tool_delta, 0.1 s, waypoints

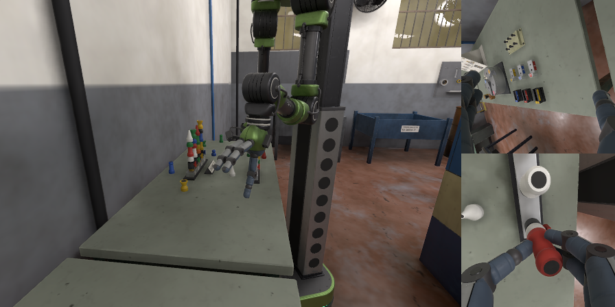R 111 322 1069, 18 98 4, 98 -17 -10, 12, tips 0 -13 144, 12 16 146, -12 17 147. L 13 219 501, -41 70 -59, 40 72 57, 126, tips 0 75 145, 12 -74 147, -12 -74 147. Base. Camera 462, 0 29 96, 100 0 0

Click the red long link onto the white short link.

R500500501500500500511t500494501i500506501m500506500 L500500500500501500500 B500500500
